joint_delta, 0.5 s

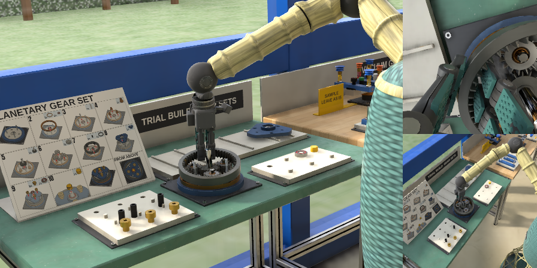R joints 127 34 44 102 -72 -66 9, 781 -212 82, 11 -12 -99, -68 71 -16, 22. Torso joints 559. Camera -224 1076 615, 59 -75 -28, -79 -61 -6

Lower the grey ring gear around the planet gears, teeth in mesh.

R465520519468557495444478 T501
